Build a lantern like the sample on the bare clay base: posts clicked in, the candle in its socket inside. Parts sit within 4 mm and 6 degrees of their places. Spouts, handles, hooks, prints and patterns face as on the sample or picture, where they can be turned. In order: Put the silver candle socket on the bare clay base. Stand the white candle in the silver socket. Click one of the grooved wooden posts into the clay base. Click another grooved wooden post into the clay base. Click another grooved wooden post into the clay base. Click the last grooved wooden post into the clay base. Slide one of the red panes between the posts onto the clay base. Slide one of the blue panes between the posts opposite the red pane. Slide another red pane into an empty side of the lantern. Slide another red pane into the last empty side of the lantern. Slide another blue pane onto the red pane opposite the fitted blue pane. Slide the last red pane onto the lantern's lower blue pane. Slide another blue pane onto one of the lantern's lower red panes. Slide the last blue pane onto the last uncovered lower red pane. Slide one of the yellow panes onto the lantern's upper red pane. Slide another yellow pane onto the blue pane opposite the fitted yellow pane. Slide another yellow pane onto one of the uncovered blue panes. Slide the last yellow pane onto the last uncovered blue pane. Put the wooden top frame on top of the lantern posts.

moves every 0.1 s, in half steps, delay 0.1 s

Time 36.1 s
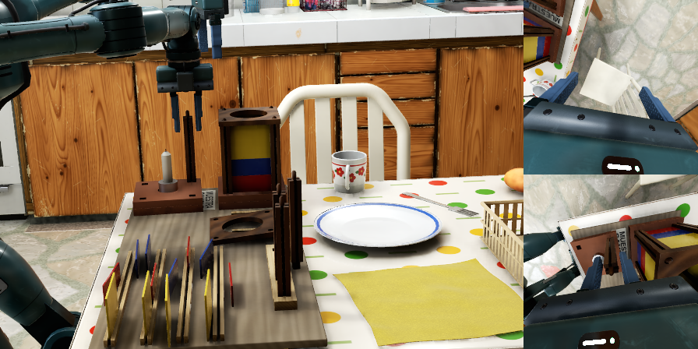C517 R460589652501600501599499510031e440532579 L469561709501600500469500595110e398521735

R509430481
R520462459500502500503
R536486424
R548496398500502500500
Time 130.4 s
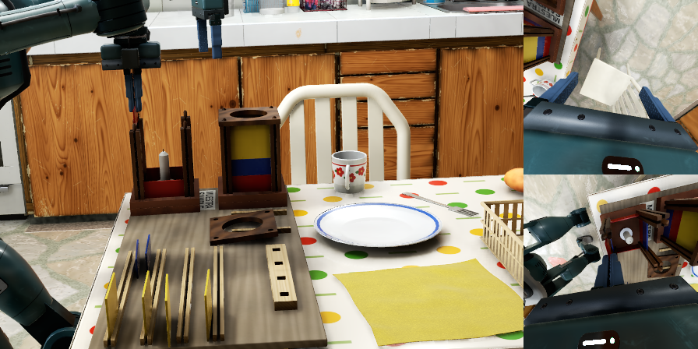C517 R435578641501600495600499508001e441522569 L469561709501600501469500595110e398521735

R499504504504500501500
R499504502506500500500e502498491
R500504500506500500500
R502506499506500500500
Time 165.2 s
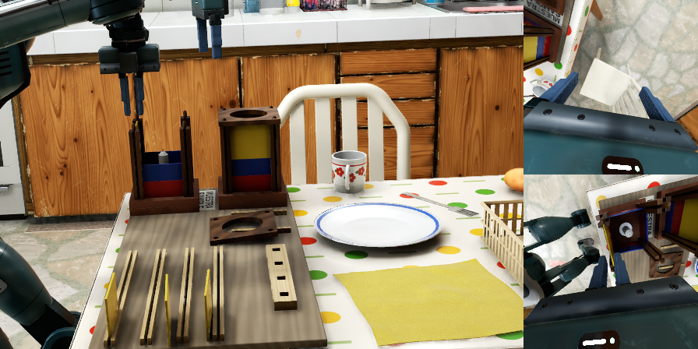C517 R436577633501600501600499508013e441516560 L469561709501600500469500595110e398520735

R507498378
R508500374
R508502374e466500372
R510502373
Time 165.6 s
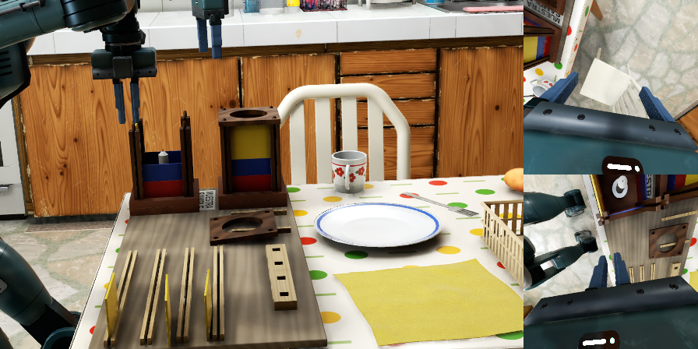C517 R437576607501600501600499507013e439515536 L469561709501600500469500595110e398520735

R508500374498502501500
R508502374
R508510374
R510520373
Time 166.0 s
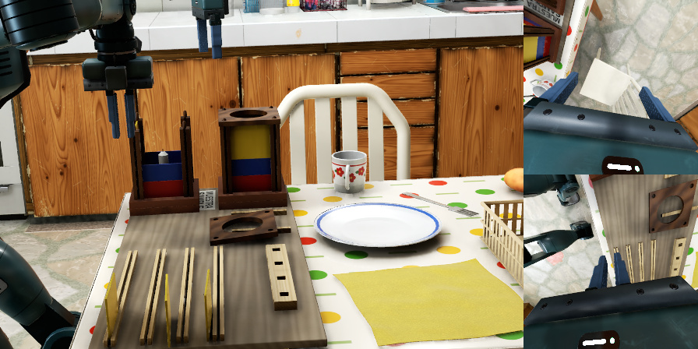C517 R439577581501600501600499506013e428518510 L469561709501600500469500595110e398520735

R510528373
R508534374e399534417
R508538374500502500500e395530431
R508538374
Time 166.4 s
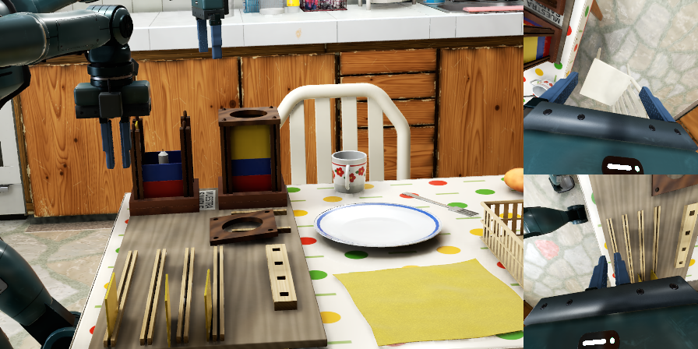C517 R441583554501600500600499506013e408526489 L469561709501600500469500595110e398521735

R508538374
R508538374
R508538374498502501500
R507538378
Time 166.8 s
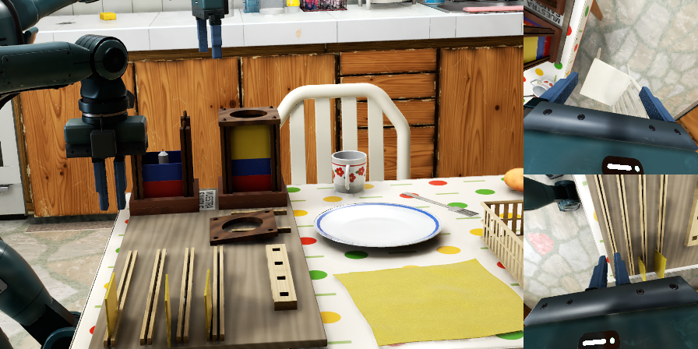C517 R442591527501600500600499505013e386533479 L469561709501600500469500595110e398521735

R505538395
R505538418
R504538451
R503534481
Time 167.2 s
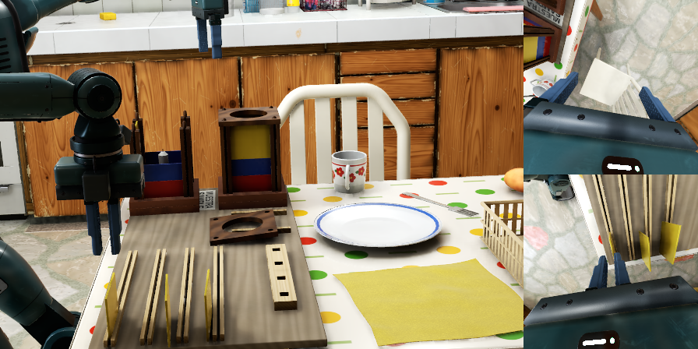C517 R443600506500600500600500504013e375536477 L469561709501600500469500595110e398521735

R501526496
R500516500
hold
hold
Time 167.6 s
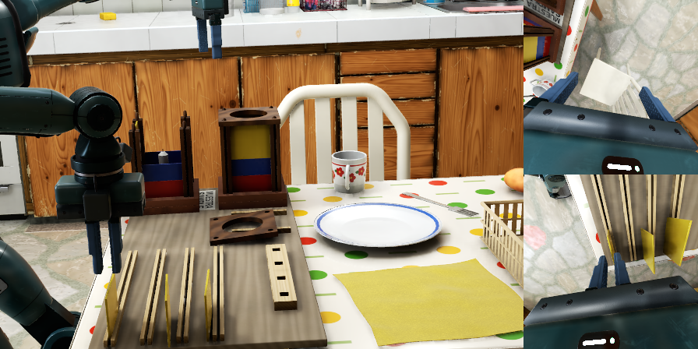C517 R443604505500600499600500504013e375537477 L469561709501600501469500595110e398521735

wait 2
R502518501
R502536501498498499500
R502536499
R500522500500500500487
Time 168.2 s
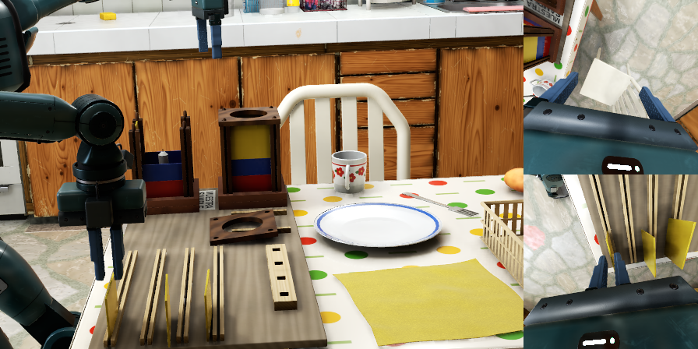C517 R444608505501600499600499504013e376537477 L469561709501600501469500595110e398521735

R500510500
hold
hold
R500498500
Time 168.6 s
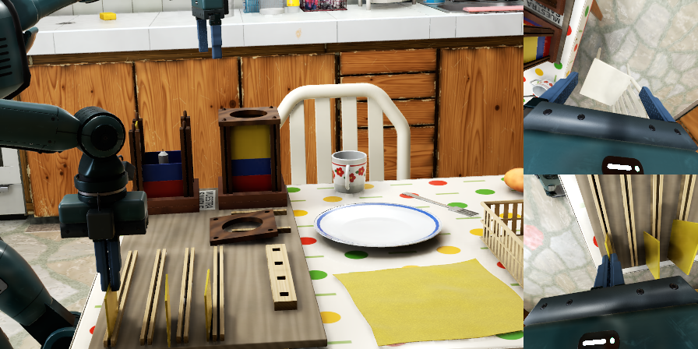C517 R444611505501600499600499505002e377537477 L469561709501600501469500595110e398521735

R500482500
R500462500
R501444504
R502432514
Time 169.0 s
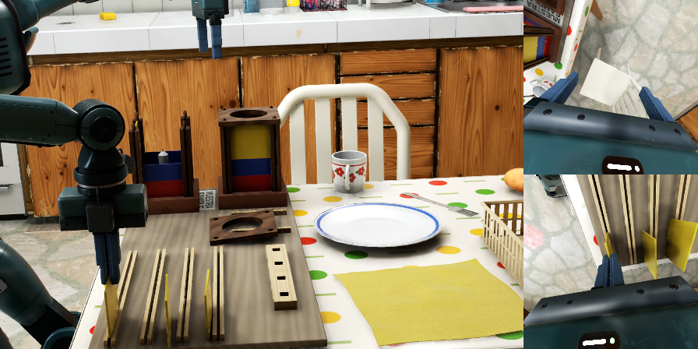C517 R444607505501600499600499504001e376537477 L469561709501600501469500595110e398521735

R504428540
R508428570
R512428600e566478514
R513428619498498501500e584466521
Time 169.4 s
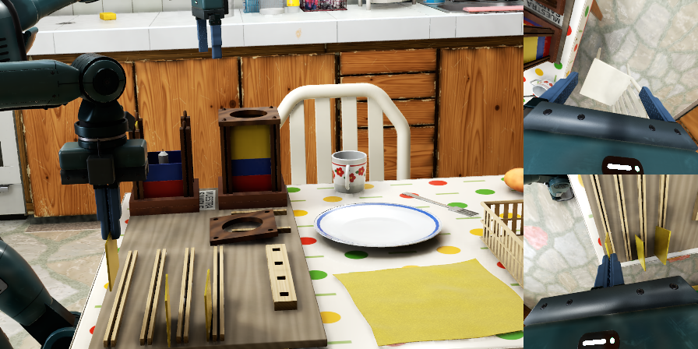C517 R445592513501600499600499504001e379535477 L469561709501600501469500595110e398521735

R513428627e597454532
R515428626
R515428626500500500500
R513430627
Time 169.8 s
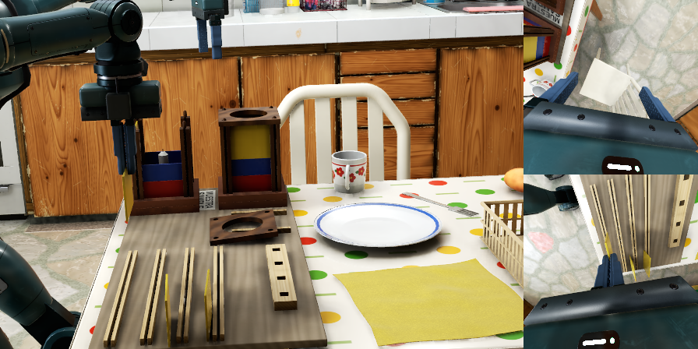C517 R448577539501600498600499505001e398527484 L469561709501600501469500595110e398521735

R513438629500500500500
R515450628e590450590
R515472628500498500500e581456596
R513492627e573468603
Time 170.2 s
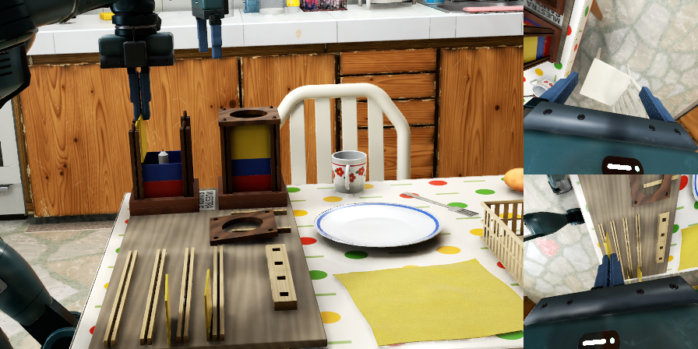C517 R451563567501600497600499505001e419516500 L469561709501600501469500595110e398520735

R513502627500500500500e566478609
R515504626500500500500e557484613
R515502626
R515502626499498498500
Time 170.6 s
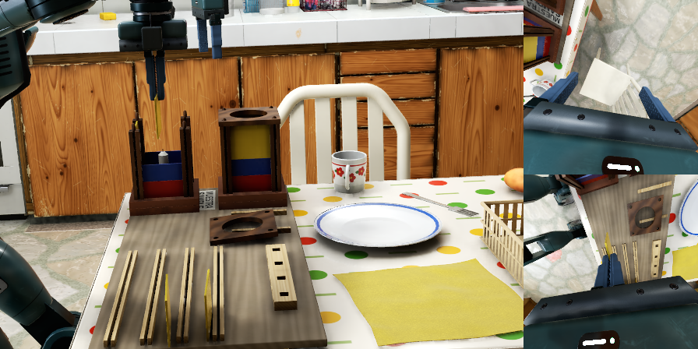C517 R454562594500600497600500506001e433510523 L469561709501600501469500595110e398520735

R515502626
R515502626
R514502624500500500500
R515502618
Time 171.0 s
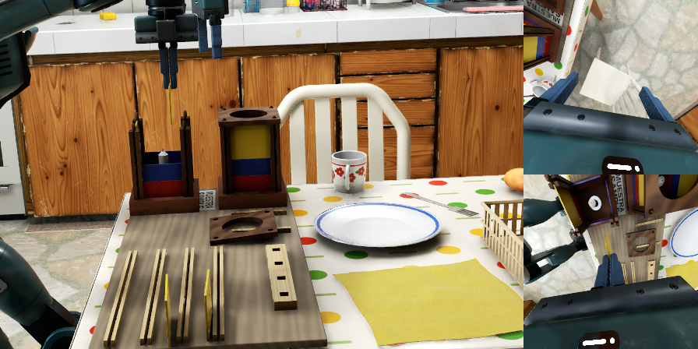C517 R456563621501600496600500507001e439509550 L469561709501600501469500595110e398520735

R513500596499498498500
R510502570
R507508535
R505514511
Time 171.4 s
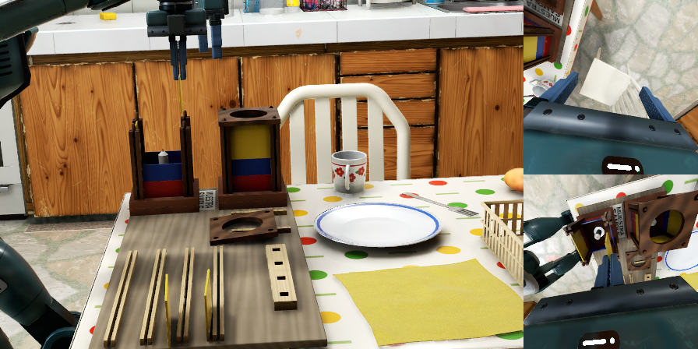C517 R458563641500600495600500507001e438511572 L469561709501600501469500595110e398520735

R504514499
R502512499
hold
R500502500
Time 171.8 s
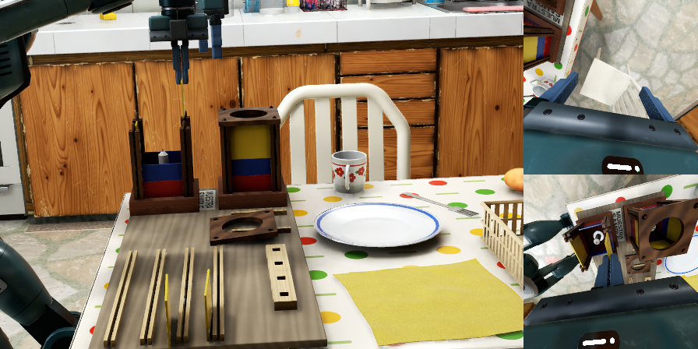C517 R459565643501600495600499507001e438513573 L469561709501600501469500595110e398520735

hold
hold
R500502500
R499506498
R499508498
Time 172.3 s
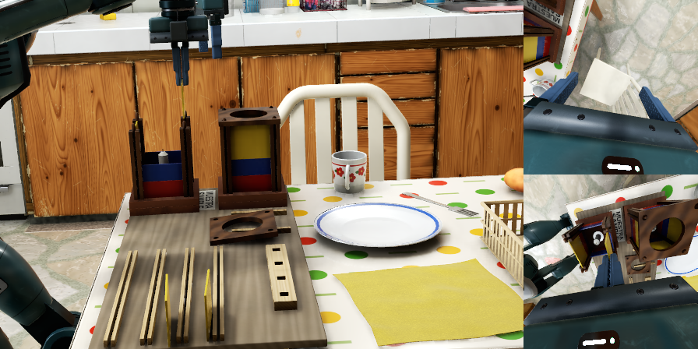C517 R459566643501600495600499507001e438513573 L469561709501600500469500595110e398520735

R499510498
R500510500
R500510500
R500508500
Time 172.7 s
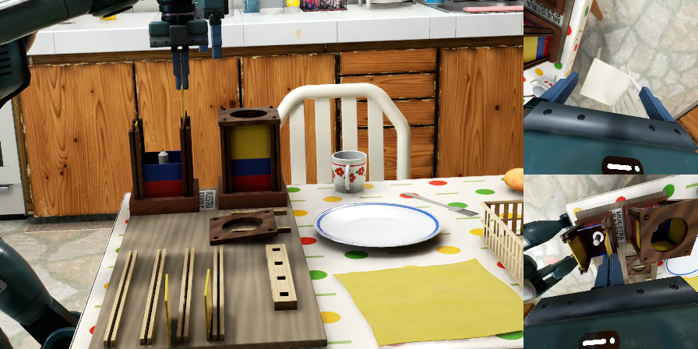C517 R459568643501600495600499507001e439514573 L469561709501600501469500595110e398520735

R500508500
R500508500
R501506502
R501504502502500499500
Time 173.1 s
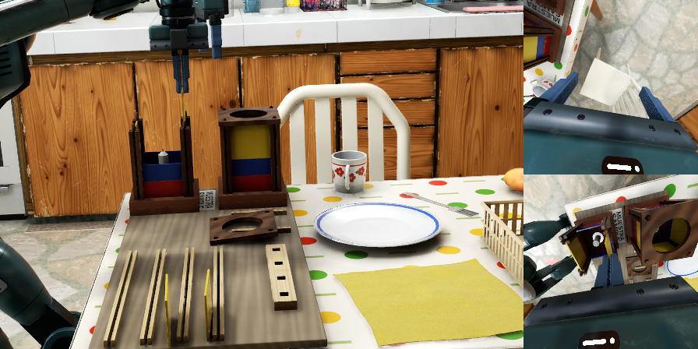C517 R459570643501600495600499507001e439515573 L469561709501600501469500595110e398520735

R500504500506500500500
R499504496506500500500
R499506496506500500500
hold
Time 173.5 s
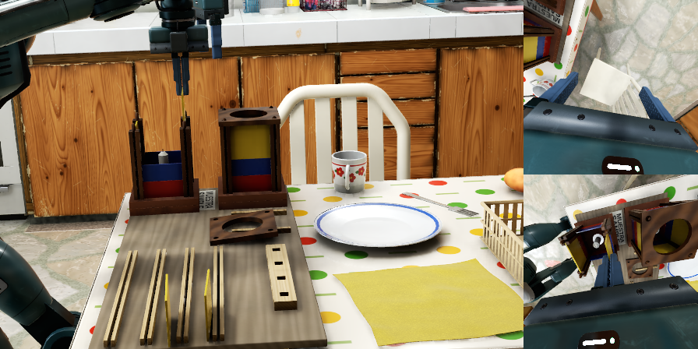C517 R459571642501600499600499507001e440515571 L469561708501600501469500595110e398520735

R499502498
hold
hold
hold
R500514500
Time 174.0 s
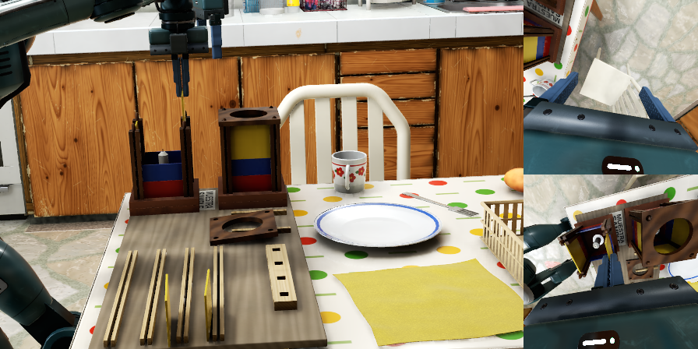C517 R459571642501600500600499507001e440516570 L469561709501600501469500595110e398520735

R500532500
R500552500501498502500e504518501
R500562500
R500556500
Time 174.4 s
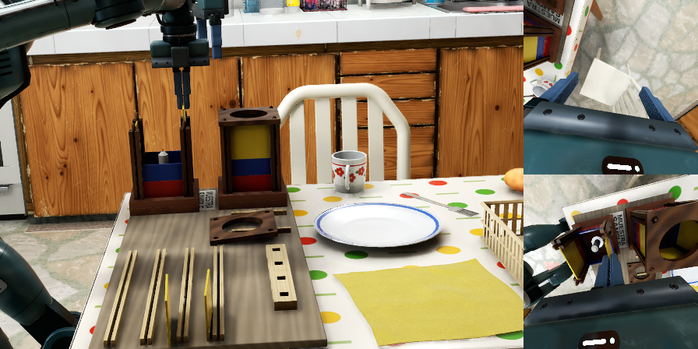C517 R459579642500600500600500508001e441518570 L469561709501600501469500595110e398520735

R498542501
R498524501
R500512500
hold
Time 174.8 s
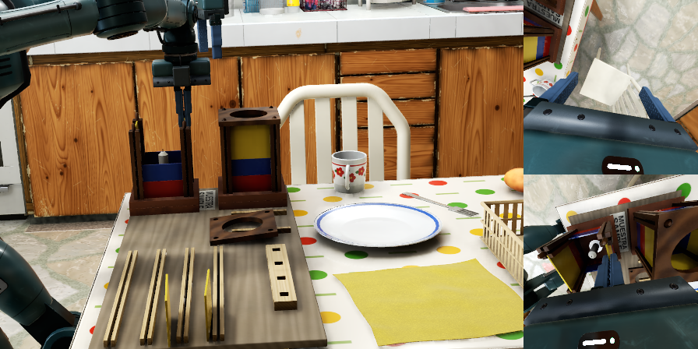C517 R459587642500600500600500508001e441522570 L469561709501600501469500595110e398520735

hold
hold
R498500501500500500512
hold
hold
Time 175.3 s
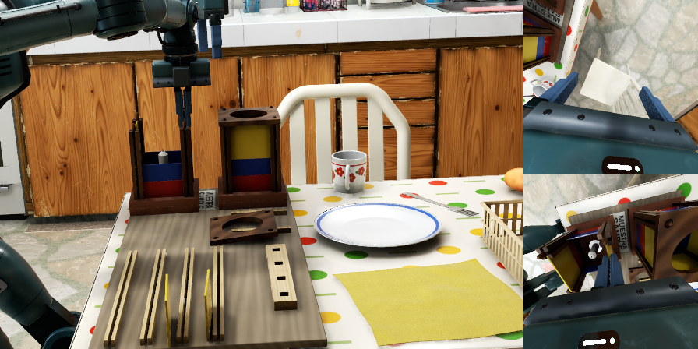C517 R459587642501600500600499508006e441523570 L469561709501600501469500595110e398520735

hold
R502490499
R501472498
R502456483
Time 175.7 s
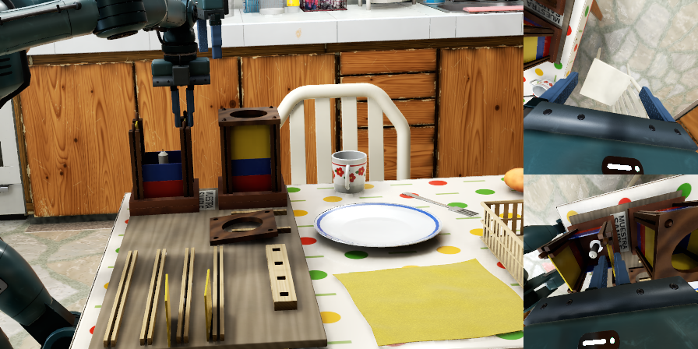C517 R459586642500600500600500508013e441522570 L469561709501600501469500595110e398520735

R501452458
R503462427
R504482398
R503494379
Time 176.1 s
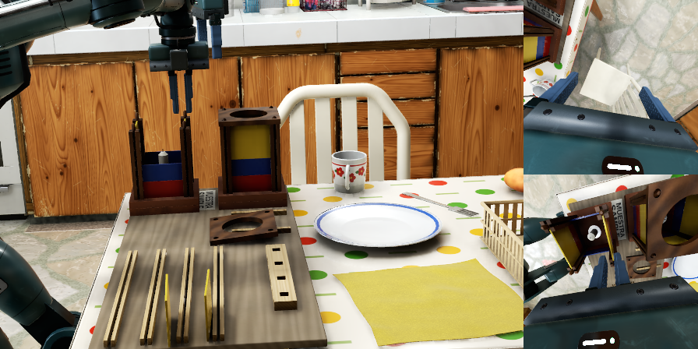C517 R459577631501600500600499508013e442517561 L469561709501600500469500595110e398520735

R503500371
R503500371
R505502370
R505502370
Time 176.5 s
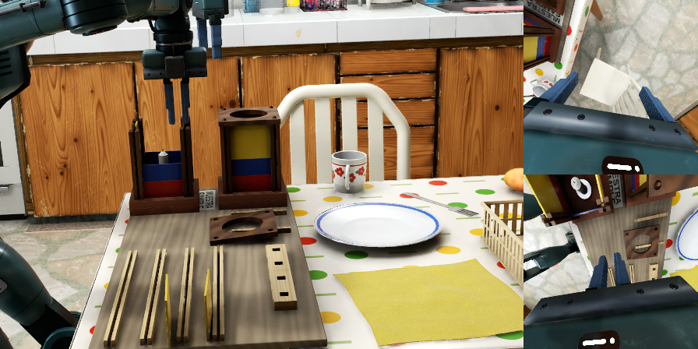C517 R460577604501600501600499508013e439516535 L469561709501600500469500595110e398520735

R503500371e451504393
R504504373500498500500e445508401
R504510373e438514405
R503520371
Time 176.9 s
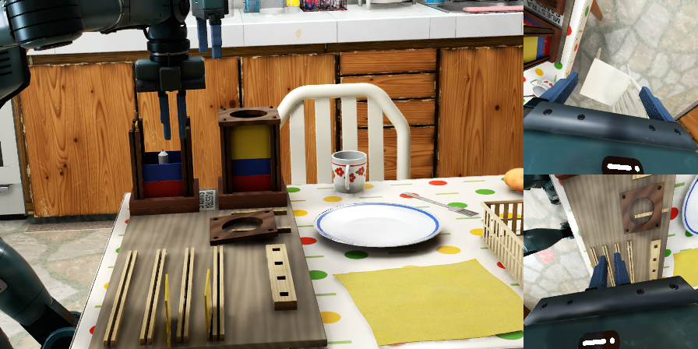C517 R461577577501600501600499509013e429518512 L469561709501600500469500595110e398520735

R503530371
R503538371
R504540373
R506538372498498501500
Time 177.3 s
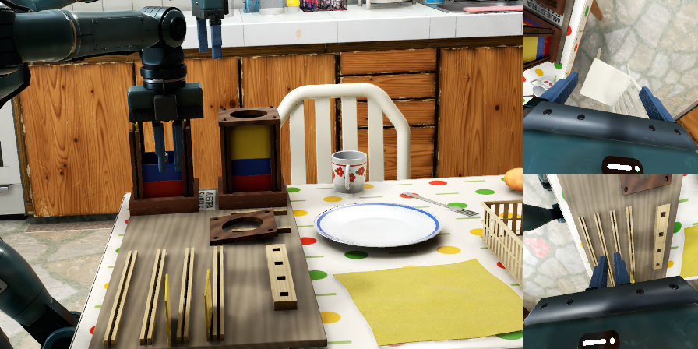C517 R461584549501600500600499509013e414524494 L469561709501600500469500595110e398520735

R505538370e433520458
R503538371
R504538373
R502540384
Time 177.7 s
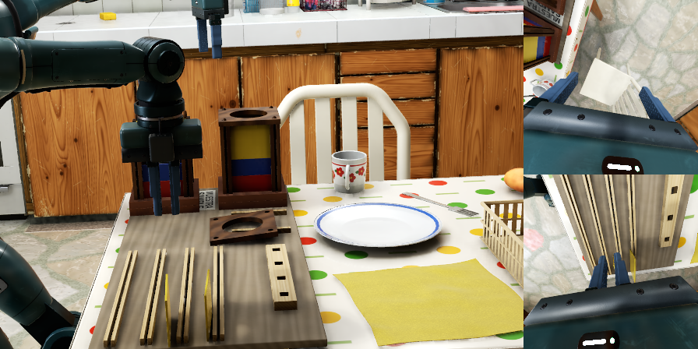C517 R462592522501600500600499510013e399530484 L469561709501600500469500595110e398520735

R503538400
R502538431
R502538462
R503532487
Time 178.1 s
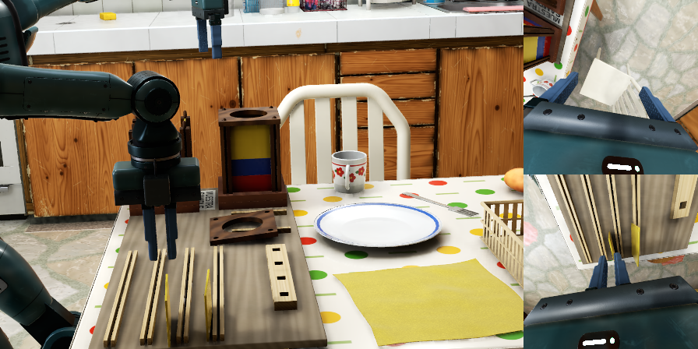C517 R462601503501600500600499510013e392533481 L469561709501600500469500595110e398520735

R501522498
R499512502
hold
hold
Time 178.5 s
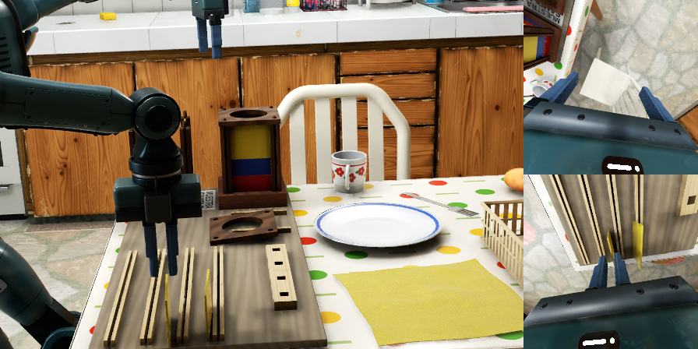C517 R462605502501600499600499510013e392534481 L469561709501600501469500595110e398520735

hold
R502516501500502500500
R502532501500504500500
R501532502
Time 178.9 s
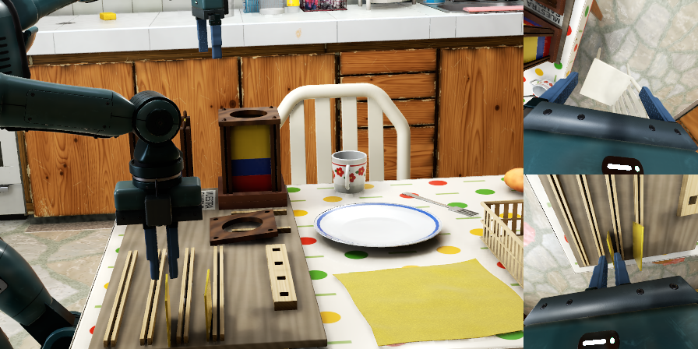C517 R463607502501600499600499509013e392535481 L469561709501600501469500595110e398520735

R500520500500500500487
R500510500
hold
hold
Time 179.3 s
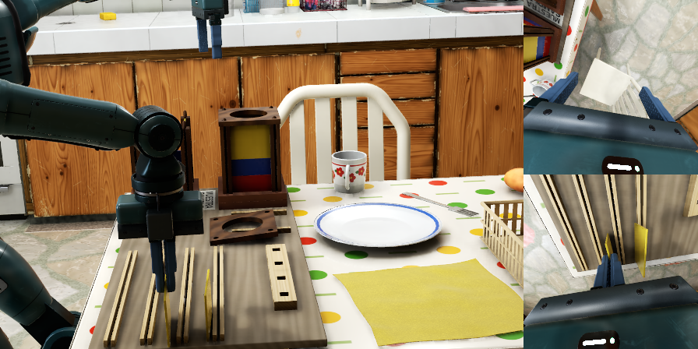C517 R463611502501600499600499508002e393535481 L469561709501600501469500595110e398520735

R500498500
R500484500
R500464500
R500446500
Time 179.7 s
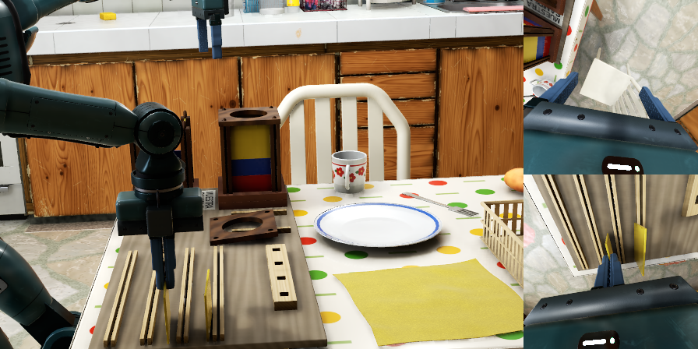C517 R463609502501600499600499508001e393535481 L469561709501600501469500595110e398520735

R501436504
R499432519500494500500
R494430541500484500500e503480503
R488430573500472500500
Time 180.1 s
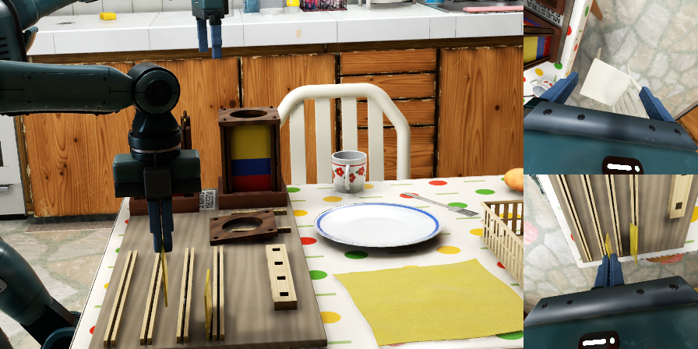C517 R462595505501600499599499511001e391533481 L469561709501600501469500595110e398520735

R485430601500464500500
R483432616498460501500
R484432620498458501500
R482430621498456501500e559460534
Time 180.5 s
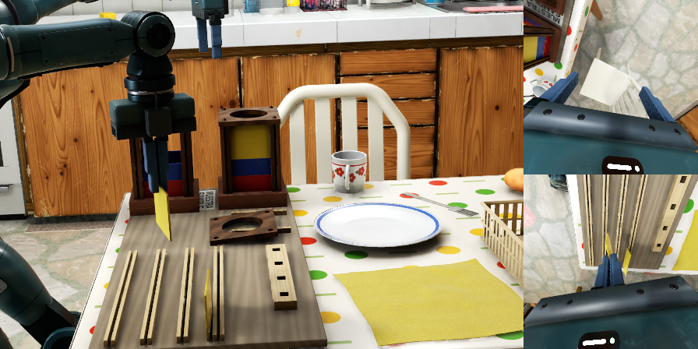C517 R459580527502600499593499537001e396529483 L469561709501600501469500595110e398520735

R482430621500456500500e560456540
R482434621500456500500e562454548
R482442621500456500500e565454557
R482460621500456500500e564460564
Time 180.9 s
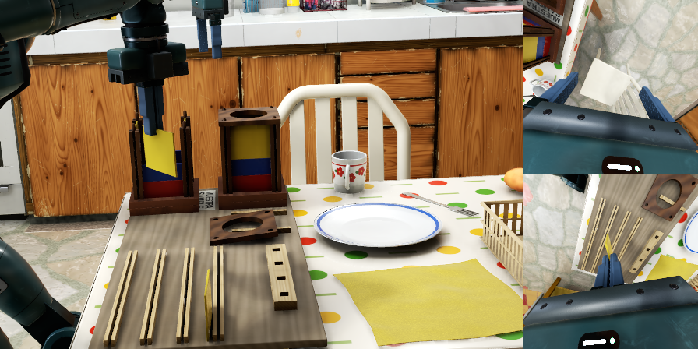C517 R456566552503600498576499565001e409520491 L469561709501600501469500595110e398520735

R482482619500456500500e564468570
R482496619500456500500
R484500620502456499500
R482500621502456499500
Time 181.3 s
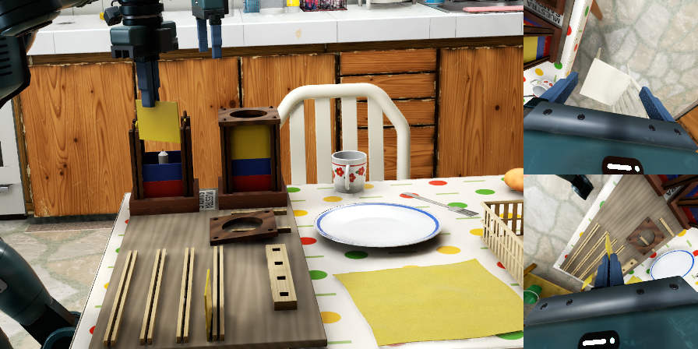C517 R452562578504600498551500586001e423512506 L469561709501600501469500595110e398520735

R482500621501456498500e551484598
R482500621499456498500e544484604
R482500621499456498500e536488606
R483500616502458499500e528494606
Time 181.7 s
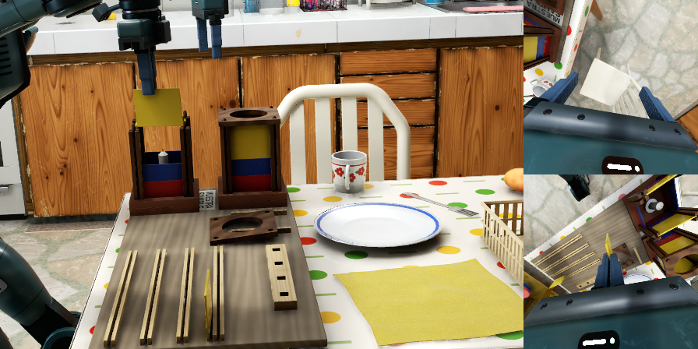C517 R448562604505600499521500598001e434509527 L469561709501600501469500595110e398520735

R484500610502462499500
R487500584501470498500
R492502556501478498500
R496508526
